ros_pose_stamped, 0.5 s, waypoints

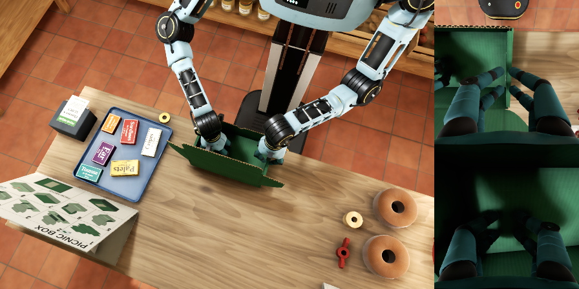R 456 -157 880, 0 10 -100, -1 100 10, 23, tips 19 -20 131, 19 20 131, -19 20 131, -19 -20 131. L 446 28 962, 1 1 -100, -1 100 1, 6, tips 18 11 131, 19 -12 131, -19 -12 131, -19 12 131. Base. Camera 797 9 1960, -31 -15 -94, -35 94 -3
right_pose: {position: {x: 0.4558, y: -0.1568, z: 0.8797}, orientation: {x: 0.006, y: -0.999, z: -0.049, w: 0.000}}
right_gripper: {position: 0.0234}
right_thumb: {thumb_x: 0.0186, thumb_y: -0.0197, thumb_z: 0.1312}
right_index: {index_x: 0.0186, index_y: 0.0199, index_z: 0.1312}
right_middle: {middle_x: -0.0186, middle_y: 0.0199, middle_z: 0.1310}
right_ring: {ring_x: -0.0186, ring_y: -0.0200, ring_z: 0.1311}
left_pose: {position: {x: 0.4458, y: 0.0283, z: 0.9623}, orientation: {x: -0.006, y: 1.000, z: 0.003, w: 0.005}}
left_gripper: {position: 0.0062}
left_thumb: {thumb_x: 0.0181, thumb_y: 0.0108, thumb_z: 0.1311}
left_index: {index_x: 0.0186, index_y: -0.0115, index_z: 0.1312}
left_middle: {middle_x: -0.0186, middle_y: -0.0115, middle_z: 0.1311}
left_ring: {ring_x: -0.0186, ring_y: 0.0120, ring_z: 0.1309}
base: {forward: 0.0000, left: 0.0000, turn_left: 0.000}

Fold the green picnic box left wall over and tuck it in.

right_pose: {position: {x: 0.4543, y: -0.1576, z: 0.8692}, orientation: {x: 0.005, y: -0.998, z: -0.055, w: 0.001}}
right_gripper: {position: 0.0304}
right_thumb: {thumb_x: 0.0179, thumb_y: -0.0269, thumb_z: 0.1333}
right_index: {index_x: 0.0186, index_y: 0.0197, index_z: 0.1315}
right_middle: {middle_x: -0.0186, middle_y: 0.0201, middle_z: 0.1317}
right_ring: {ring_x: -0.0186, ring_y: -0.0250, ring_z: 0.1331}
left_pose: {position: {x: 0.4468, y: 0.0273, z: 0.9608}, orientation: {x: -0.006, y: 1.000, z: 0.003, w: 0.005}}
left_gripper: {position: 0.0000}
left_thumb: {thumb_x: 0.0181, thumb_y: 0.0040, thumb_z: 0.1311}
left_index: {index_x: 0.0186, index_y: -0.0050, index_z: 0.1312}
left_middle: {middle_x: -0.0186, middle_y: -0.0053, middle_z: 0.1302}
left_ring: {ring_x: -0.0186, ring_y: 0.0061, ring_z: 0.1299}
base: {forward: -0.0001, left: 0.0000, turn_left: 0.000}
